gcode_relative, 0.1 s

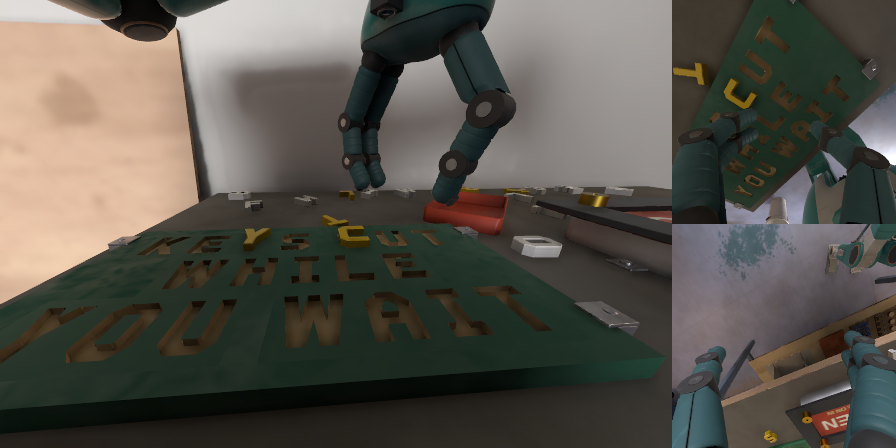R 287 -495 155, 0 -1 -100, 0 100 -1, 126, tips 0 -75 146, 12 74 147, -12 74 147. L 384 43 105, -1 0 -100, -53 -85 0, 58, tips 0 38 146, 12 -37 147, -12 -37 147. Base. Camera 184 31 133, 88 32 -34, 34 -94 0

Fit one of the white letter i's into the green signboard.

T2 G91 G1 X0.0 Y-29.2 Z-0.2 A0.0 B0.0 C6.0 S57.9
